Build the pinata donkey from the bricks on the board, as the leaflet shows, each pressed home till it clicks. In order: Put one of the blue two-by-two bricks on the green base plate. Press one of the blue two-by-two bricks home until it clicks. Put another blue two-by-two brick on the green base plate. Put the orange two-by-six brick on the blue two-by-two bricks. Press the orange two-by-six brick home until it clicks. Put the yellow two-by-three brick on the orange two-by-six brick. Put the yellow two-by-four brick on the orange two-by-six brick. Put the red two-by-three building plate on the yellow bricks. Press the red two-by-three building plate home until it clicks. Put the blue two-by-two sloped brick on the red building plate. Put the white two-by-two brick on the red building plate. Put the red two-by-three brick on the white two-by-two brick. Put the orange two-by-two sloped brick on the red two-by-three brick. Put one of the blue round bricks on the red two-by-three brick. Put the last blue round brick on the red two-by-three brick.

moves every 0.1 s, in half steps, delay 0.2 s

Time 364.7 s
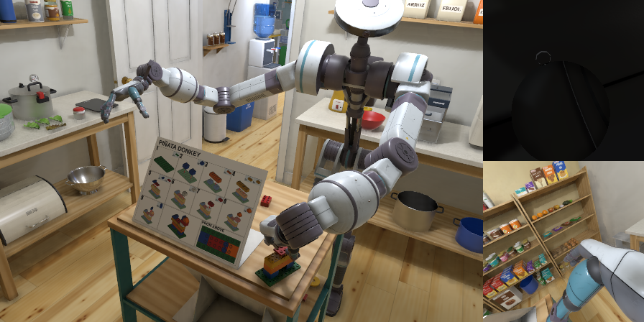C527 R399618567528558424406500466119t521486652i530630654m506630655e485637689 L541669447527594522564499423013t524466634i526420636m509445582e619613488

hold
hold
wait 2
L500502500
L500504500
hold
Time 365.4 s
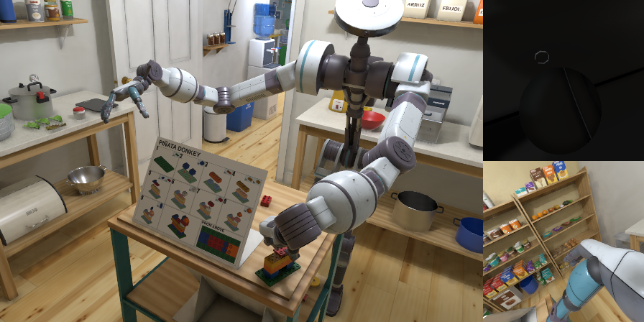C527 R400618567528558424406500466119t521486652i530630654m506630655e485637689 L542669447528594522564499423013t524466634i526420636m509445583e619613488

L500506500
L500506500
L500510500
L500512500t501497499
L500516500
